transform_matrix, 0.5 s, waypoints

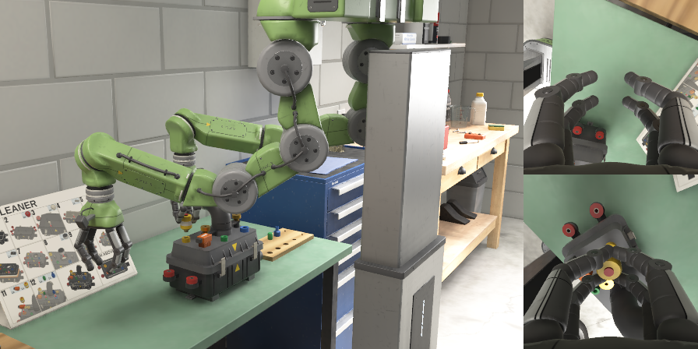R 465 87 994, 0 0 -100, 87 -50 0, 0, tips 21 -3 143, 18 7 145, -18 9 145, -18 -12 146. L 422 410 977, 0 -1 -100, 95 31 0, 32, tips 18 24 146, 18 -24 147, -18 -24 147, -18 24 147. Base. Camera -584 1255 1480, 55 -80 -23, -82 -57 1
right matrix: 0.496 0.869 0.004 0.465 0.869 -0.496 0.000 0.087 0.002 0.003 -1.000 0.994; gripper: 0.000; thumb: 0.021 -0.003 0.143; index: 0.018 0.007 0.145; middle: -0.018 0.009 0.145; ring: -0.018 -0.012 0.146
left matrix: -0.306 0.952 -0.001 0.422 0.952 0.306 -0.005 0.410 -0.005 -0.002 -1.000 0.977; gripper: 0.032; thumb: 0.018 0.024 0.146; index: 0.018 -0.024 0.147; middle: -0.018 -0.024 0.147; ring: -0.018 0.024 0.147
base: 0.000 0.000 0.000

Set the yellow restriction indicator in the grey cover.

right matrix: 0.495 0.868 -0.037 0.468 0.868 -0.496 0.000 0.086 -0.018 -0.032 -0.999 0.982; thumb: 0.019 0.012 0.135; index: 0.018 -0.021 0.127; middle: -0.018 -0.017 0.129; ring: -0.018 0.019 0.128
left matrix: -0.306 0.952 0.001 0.422 0.952 0.306 -0.005 0.410 -0.005 -0.001 -1.000 0.977; middle: -0.018 -0.025 0.147; ring: -0.018 0.025 0.146
